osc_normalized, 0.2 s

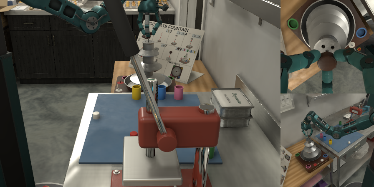R 405 478 1099, 2 0 -100, -72 -69 -1, 26, tips 0 -21 152, 18 10 152, -19 11 152. Base. Camera 916 -831 1458, -35 83 -43, 92 39 0

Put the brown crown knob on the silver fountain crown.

[0.002, -0.001, -0.040, 0.000, 0.000, 0.000, 0.85, 0.000, 0.000, 0.000, 0.000, 0.000, 0.000, 0.000, 0.000, 0.000, 0.000, 0.000, 0.000]
